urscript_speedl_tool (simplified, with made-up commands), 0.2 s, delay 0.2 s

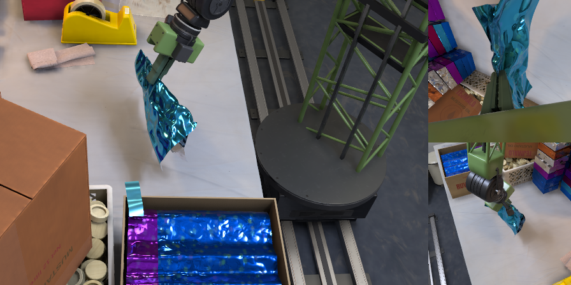R -29 899 967, -43 85 -31, 77 52 37, 2. Base. Camera 1821, 9 74 67, 99 -13 0

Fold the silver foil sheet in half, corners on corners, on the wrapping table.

speedl(in_tool([0.009, -0.006, 0.015, 0.63, -0.07, -0.27]), a=5)
rq_move(255)
set_base([0.000, 0.000, 0.00])
